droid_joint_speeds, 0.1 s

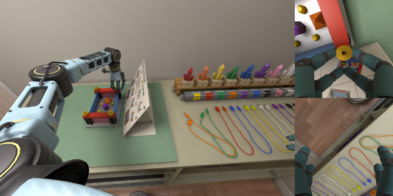R joints -25 118 31 108 115 -85 -46, 431 -339 274, 0 0 -100, 24 97 0, 112, tips 19 -66 131, 19 66 131, -19 66 131, -19 -66 131. L joints 87 54 -96 56 93 -82 -168, 560 457 118, 0 0 -100, 99 17 0, 23, tips 19 20 131, 19 -19 131, -19 -7 127, -19 8 127. Torso joints 702. Base. Head 27 45. Camera 127 37 604, 63 32 -71, 45 -89 0

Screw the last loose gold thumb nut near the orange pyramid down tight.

[-0.01, 0.01, 0.00, 0.00, 0.00, 0.00, 0.00, 0.00, 0.000, 0.000, 0.000, 0.000, 0.000, 0.000, 0.000, 0.000, 0.000, 0.000, 0.000, 0.000, -0.03, -0.12, 0.03, -0.22, 0.01, -0.01, 0.92, 0.77, 0.000, 0.027, 0.001, 0.000, -0.041, 0.005, 0.000, -0.021, 0.001, 0.000, 0.021, 0.001, 0.000, 0.000, 0.000, 0.00, 0.00, 0.00]
